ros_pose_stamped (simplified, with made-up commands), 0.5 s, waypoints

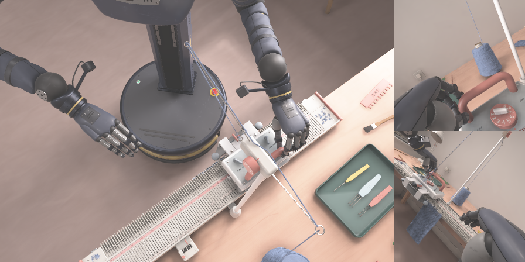R 413 -8 877, 18 38 -91, 39 82 42, 96, tips 15 -12 123, 21 106 124, 4 106 125, -12 107 122, -28 104 102. L 368 428 858, 44 11 -89, -71 -57 -42, 5, tips 18 -35 123, 27 -63 126, 4 -46 121, -12 -54 122, -28 -56 109. Camera 673 252 1721, -35 -7 -94, -16 99 -2
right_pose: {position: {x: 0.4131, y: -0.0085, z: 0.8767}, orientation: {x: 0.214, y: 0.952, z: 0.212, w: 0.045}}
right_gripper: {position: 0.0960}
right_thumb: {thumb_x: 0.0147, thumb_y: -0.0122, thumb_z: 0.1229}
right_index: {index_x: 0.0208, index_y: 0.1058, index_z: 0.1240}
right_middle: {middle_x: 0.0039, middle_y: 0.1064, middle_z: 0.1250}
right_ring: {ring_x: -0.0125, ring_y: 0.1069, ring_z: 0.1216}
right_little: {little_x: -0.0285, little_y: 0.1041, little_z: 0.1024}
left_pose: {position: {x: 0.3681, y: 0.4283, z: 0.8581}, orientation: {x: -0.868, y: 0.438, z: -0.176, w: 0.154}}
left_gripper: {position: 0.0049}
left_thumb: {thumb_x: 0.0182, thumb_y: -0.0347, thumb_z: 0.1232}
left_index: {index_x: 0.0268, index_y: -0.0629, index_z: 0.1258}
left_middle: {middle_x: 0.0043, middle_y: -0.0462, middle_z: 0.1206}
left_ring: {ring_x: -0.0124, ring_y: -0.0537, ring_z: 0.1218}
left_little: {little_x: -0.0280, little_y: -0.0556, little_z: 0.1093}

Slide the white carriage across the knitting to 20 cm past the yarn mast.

right_pose: {position: {x: 0.4137, y: -0.0083, z: 0.8764}, orientation: {x: 0.214, y: 0.953, z: 0.212, w: 0.045}}
right_thumb: {thumb_x: 0.0151, thumb_y: -0.0113, thumb_z: 0.1227}
right_index: {index_x: 0.0207, index_y: 0.1055, index_z: 0.1239}
right_middle: {middle_x: 0.0040, middle_y: 0.1064, middle_z: 0.1249}
right_ring: {ring_x: -0.0125, ring_y: 0.1062, ring_z: 0.1214}
right_little: {little_x: -0.0281, little_y: 0.1038, little_z: 0.1027}
left_pose: {position: {x: 0.4453, y: 0.3555, z: 0.8602}, orientation: {x: -0.864, y: 0.442, z: -0.180, w: 0.159}}
left_gripper: {position: 0.0000}
left_thumb: {thumb_x: 0.0196, thumb_y: -0.0683, thumb_z: 0.1064}
left_index: {index_x: 0.0200, index_y: -0.0384, index_z: 0.1152}
left_middle: {middle_x: 0.0046, middle_y: -0.0466, middle_z: 0.1207}
left_ring: {ring_x: -0.0124, ring_y: -0.0531, ring_z: 0.1218}
left_little: {little_x: -0.0278, little_y: -0.0550, little_z: 0.1092}
